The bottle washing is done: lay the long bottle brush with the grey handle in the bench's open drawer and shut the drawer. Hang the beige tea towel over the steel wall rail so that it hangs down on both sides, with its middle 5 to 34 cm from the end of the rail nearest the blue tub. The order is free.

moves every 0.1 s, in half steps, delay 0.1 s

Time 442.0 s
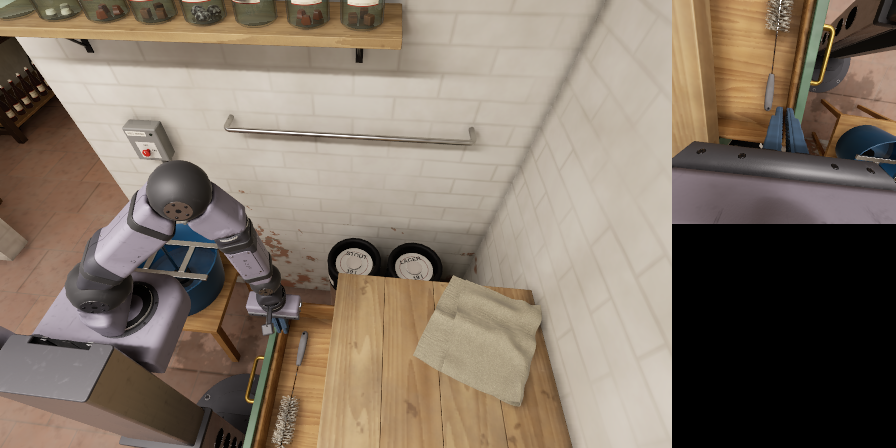C551 R446741350501600500401501511000e436594346

R420570511
R454598505
R487608501
R519586498
R541552495502500499500
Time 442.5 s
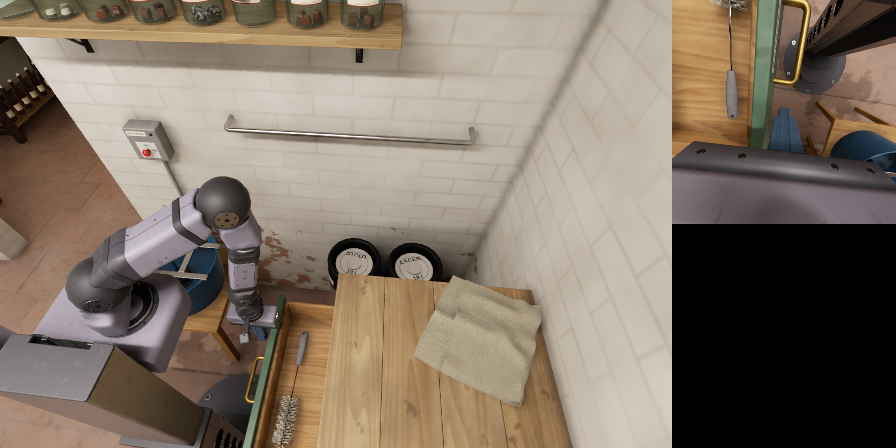C551 R440764351500600499401500511000e449617354

R558526493502500495500
R578512495503500488500
R604508494507498475500
R619508493508496464500
R621506492507496460500
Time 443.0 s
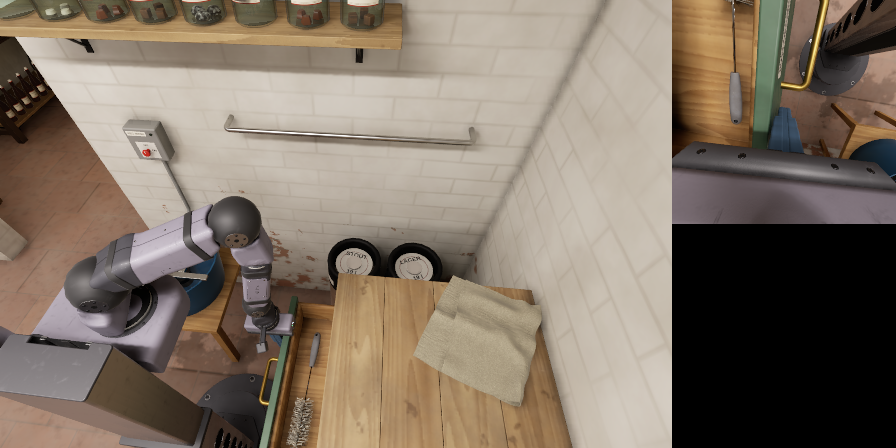C551 R457768348516599503402515510000e453621348

R622504491505498456500
R624502490504498455500
R624500490503498455500
R612500491502498460500
R595498492501500467500
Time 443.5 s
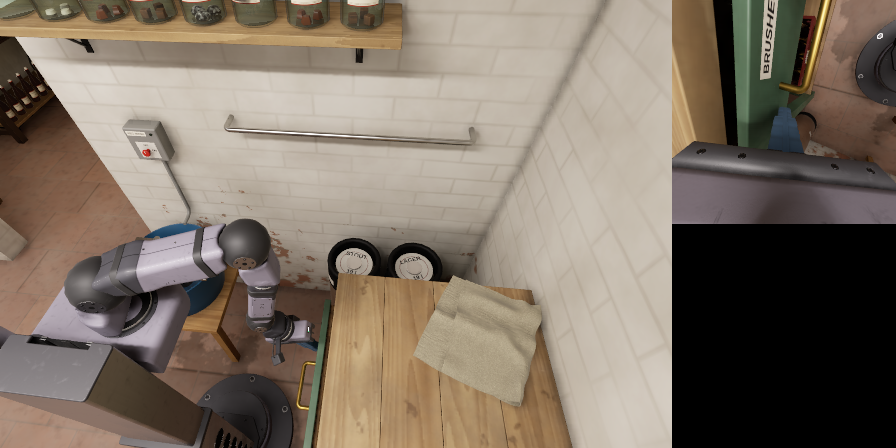C551 R483768346550587506413549509000e456631342

R569496494500500480500
R555496496
R545496498
R540494498
R540494498499500494500
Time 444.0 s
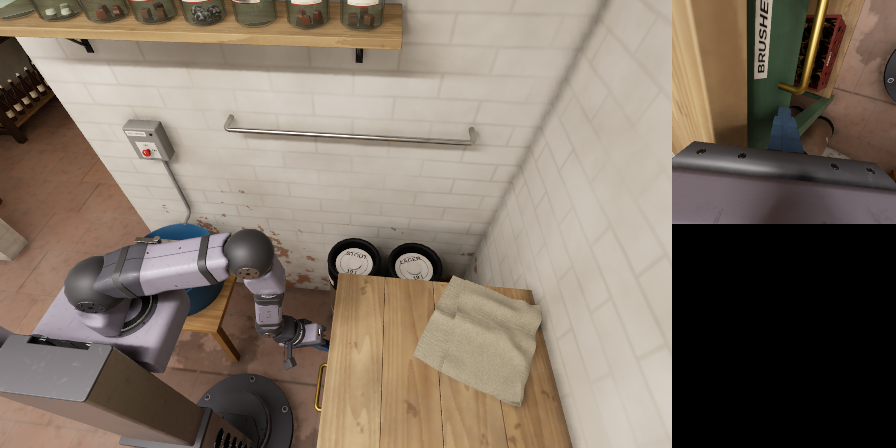C551 R492769345555583506416554509000e457633341

R540494498
hold
hold
R509478501498500510500
R476456504495498528500
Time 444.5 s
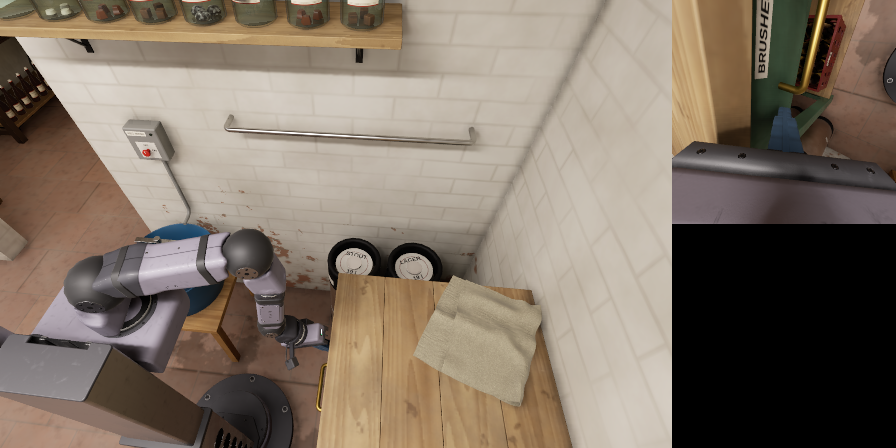C551 R492767345551586505414550509000e456630341

R435428506494494542500
R411412506493492549500
R445394504493494540500
R487380501495492528500
R518380497495488518500
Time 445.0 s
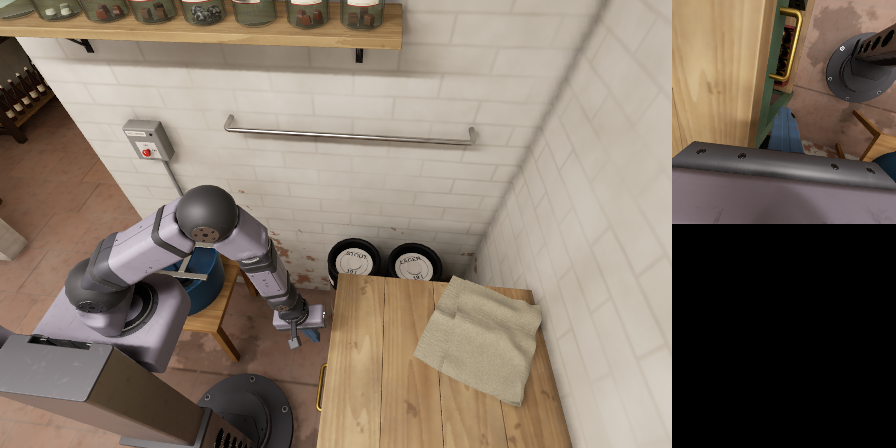C551 R480739346516599502401516500000e442600341

R541386493491482508510
R575412492485470500500
R609444490478458494514
R626480489475452487500
R634500493472450481511
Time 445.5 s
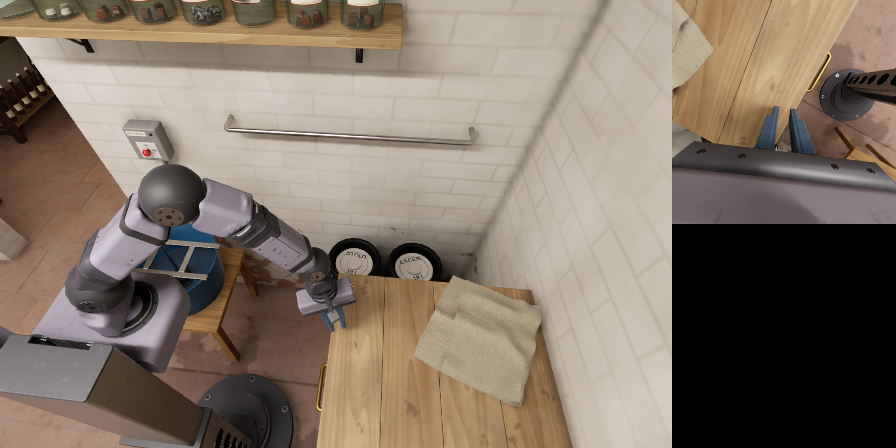C551 R506723343522597490409517463031e439596342

R633506500471450478500
R633504506470450476510
R636500511467448475500
R636494518465448474512
R634490527462448473500
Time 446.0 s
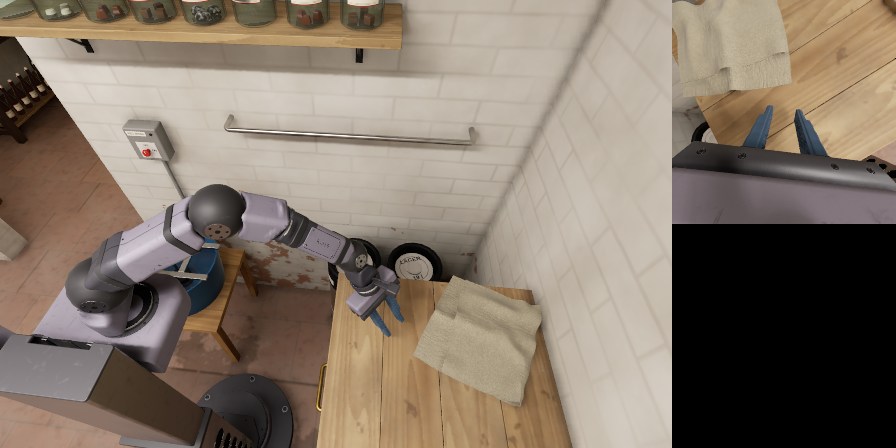C551 R543723345549585479441514420053e449613347

R628488534462450473507
R620500536467456475500
R602516530473466479500
R572534517484480487500
R544540505
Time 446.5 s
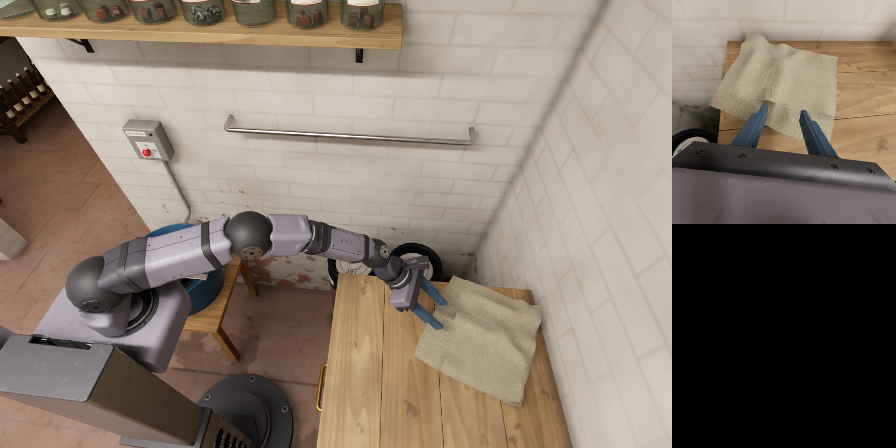C551 R569728352568570478470499405060e456638352

R520526500501498497500
hold
R501502502
hold
hold
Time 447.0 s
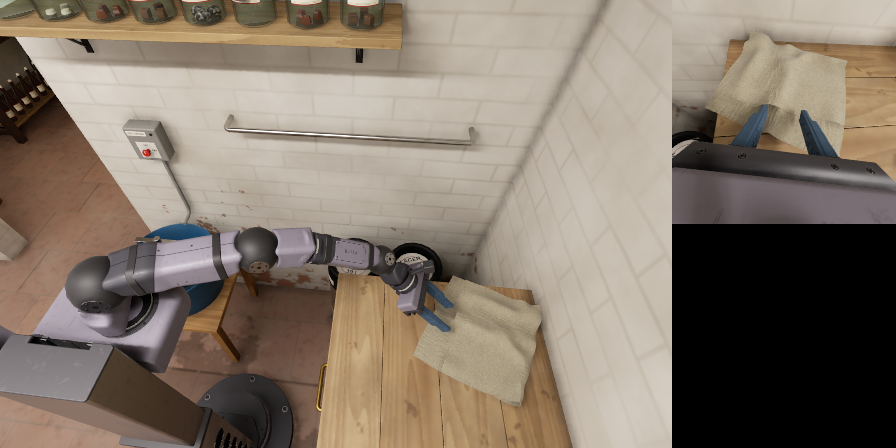C551 R571730352569570479470500405060e456644351

R501504502
R500508504
R501508506
R501506508
R501508506
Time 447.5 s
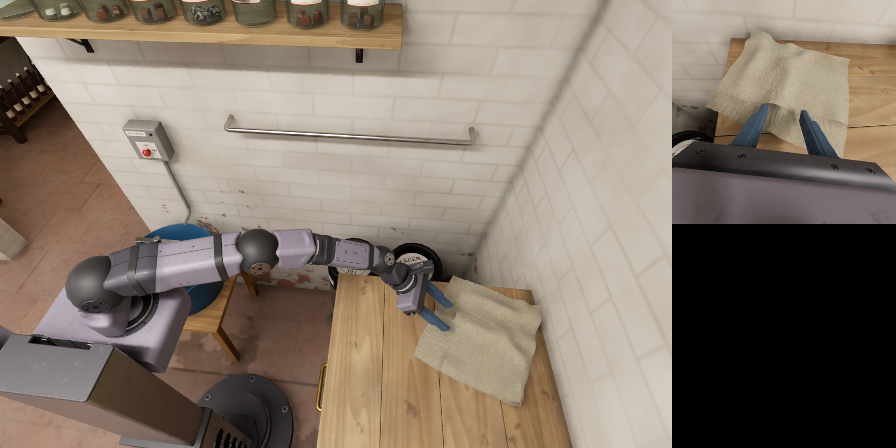C551 R571731353569570479470500405060e456647352

R501508506
R501508508
R501510506
R500510504
R501510502
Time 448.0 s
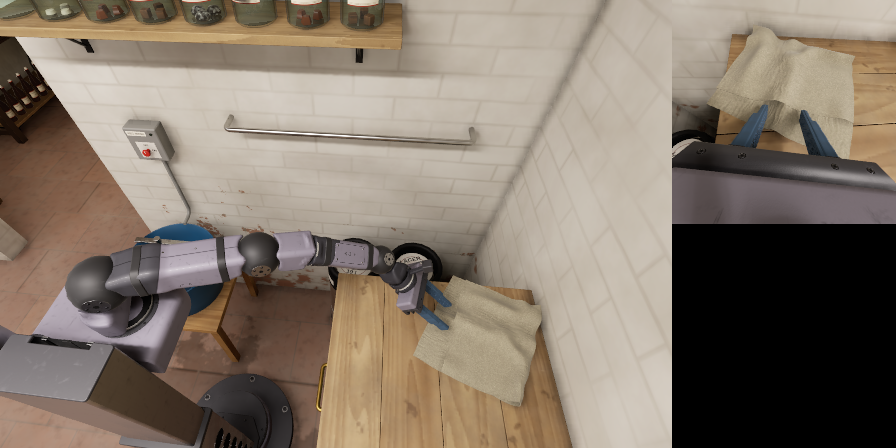C551 R571734355569570479470500405060e456651353

R500510500
R500512500
R500510500
R500512500
R500500500
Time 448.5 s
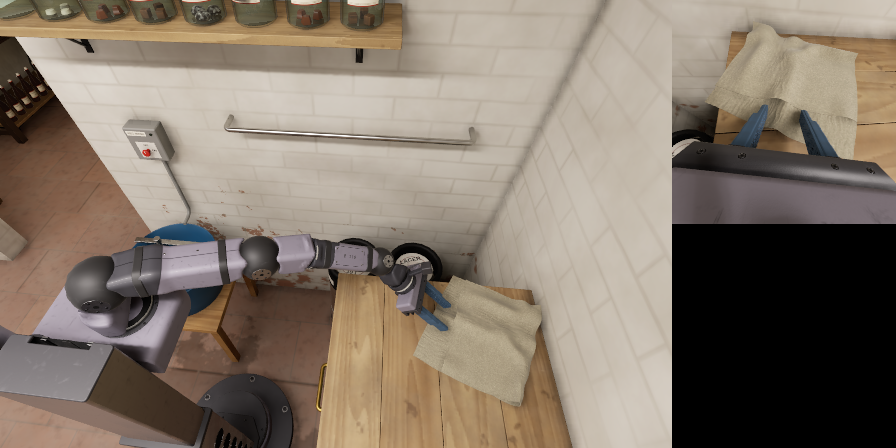C551 R571736355569569479470500405060e455654352

hold
hold
hold
hold
hold
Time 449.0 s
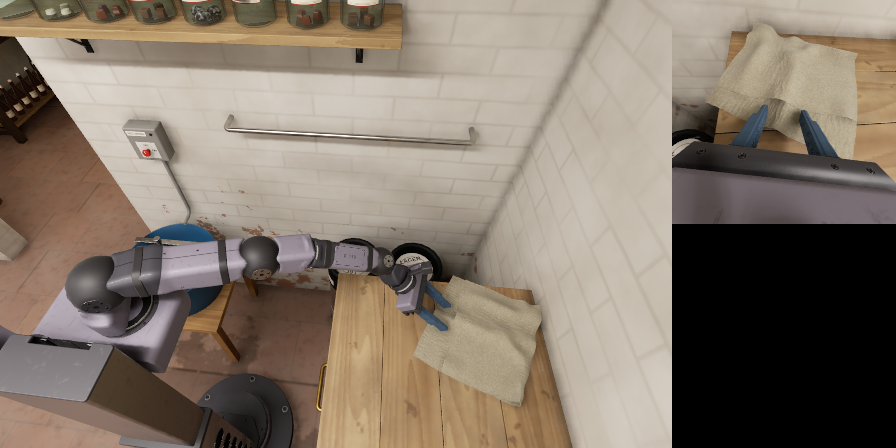C551 R571735355569570479470500405060e456653352

R498502501500500500490
R496504502500500500490
R496504502500500500490
R496504502500500500490
R496504502500500500490
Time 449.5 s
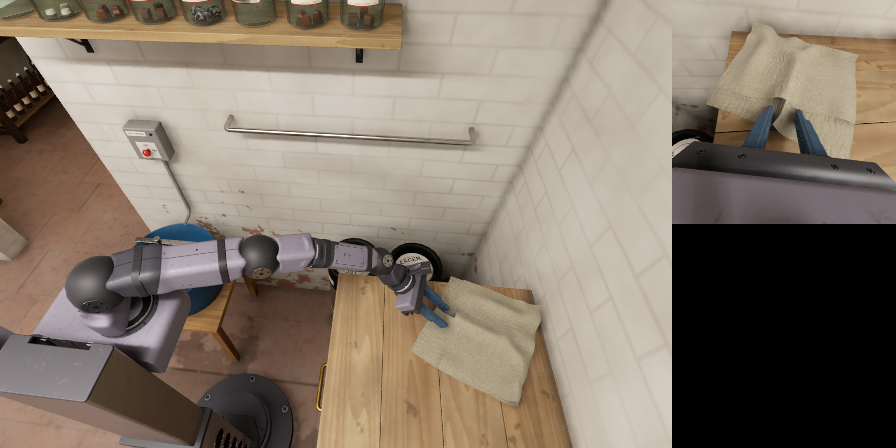C551 R571736355569569478470500405040e456652353

R496504502501500502490
R496504502501500502490
R496504500500500500490
R496504502500500500490
R496504502501500502490
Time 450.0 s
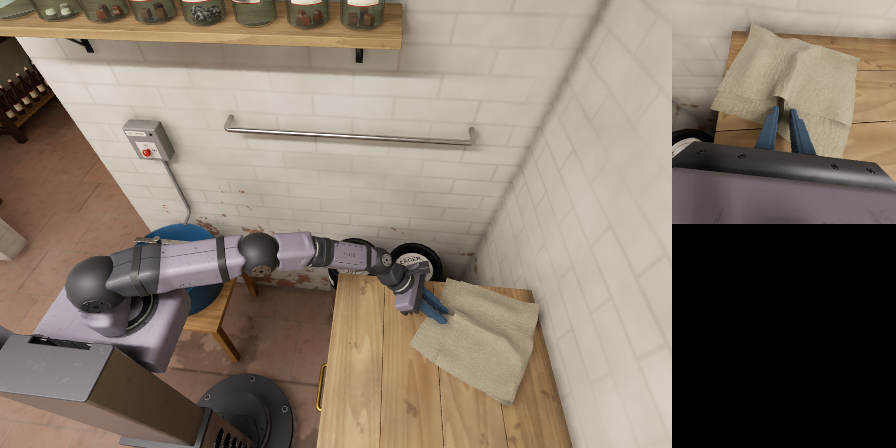C551 R570736355569569479470500405011e456651353

R498504501501500502495
R497504499500500500495
hold
hold
R492496501501488513500
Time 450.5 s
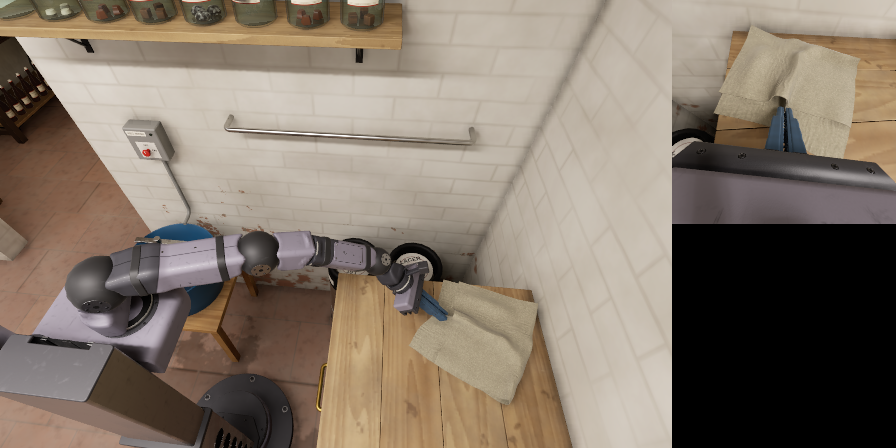C551 R570736355569569479470500404003e456650353

R486488502501474523500
R491480504502468519500
R499476507503466512500
R505476507502468506500
R511476504503474501500
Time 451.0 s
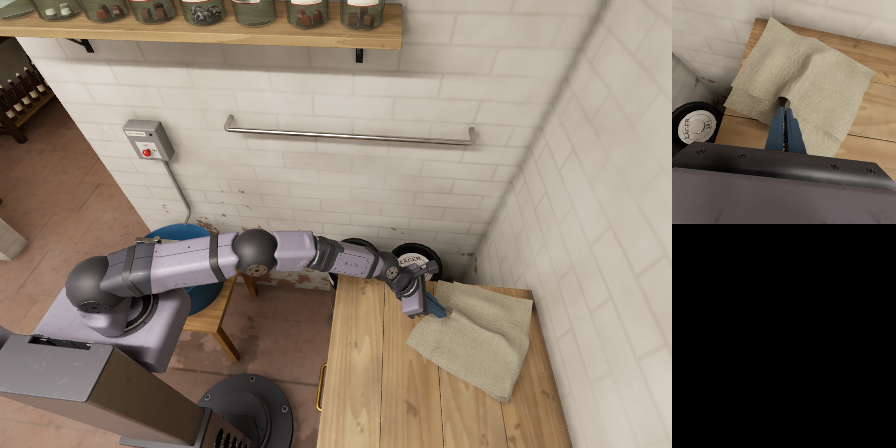C551 R568730356563578498497499400003e457640346

R513476501502480495500
R517476499501484491500
R515474496501488487500
R514468498501494482500
R513464499502498480500
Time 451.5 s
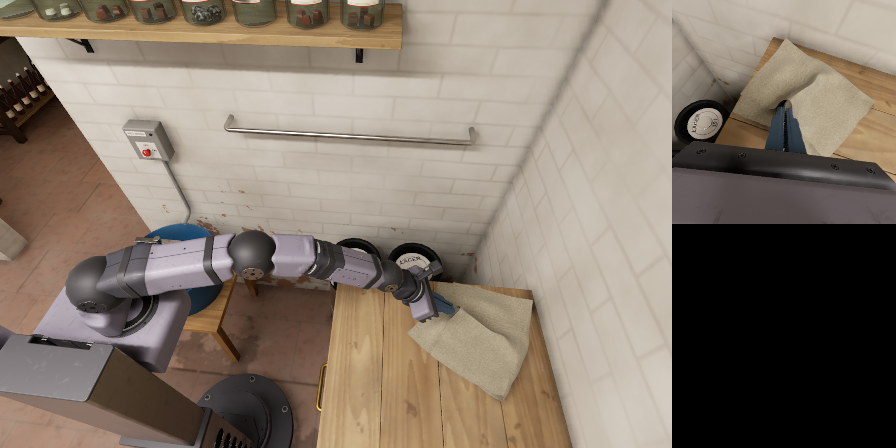C551 R573722356572569507510500401003e457634343

R511464506503496481500
R513460505504496479500
R522436499505500465500
R526406500505502452500
R525388502504500448500
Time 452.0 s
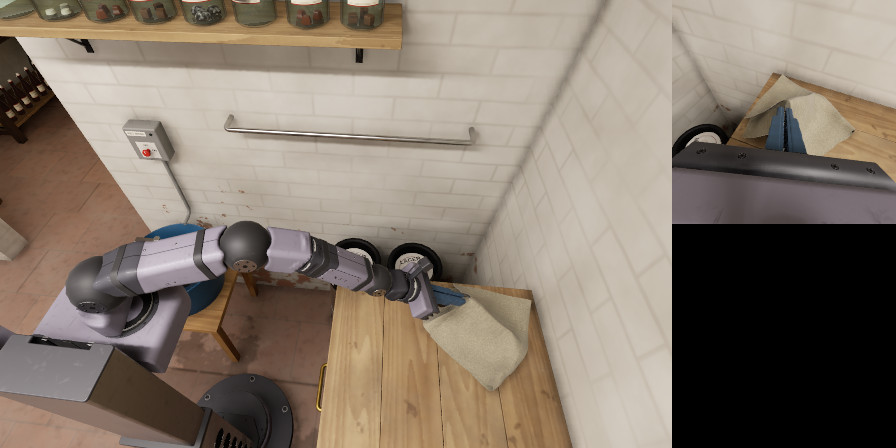C551 R578703356590542510511500401003e455626342

R522384506505498452500
R517384510507500456500
R509382516507498460500
R499384524505496465500
R493386529504496468500
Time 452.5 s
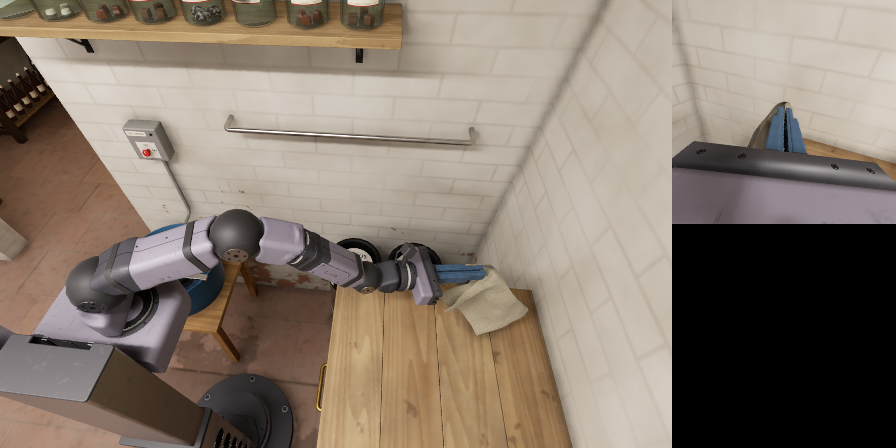C551 R581674360599509513513500401003e453619343

R489396531503496472500
R490408528505496476500
R492426521503496481500
R494446516503496486500
R495472509501498491500
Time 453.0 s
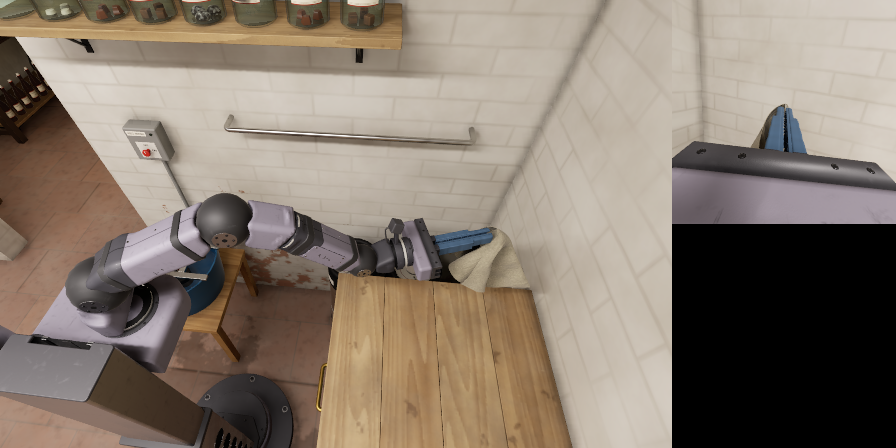C551 R578651366598488516517500401003e450612345

R499494503
hold
hold
hold
hold
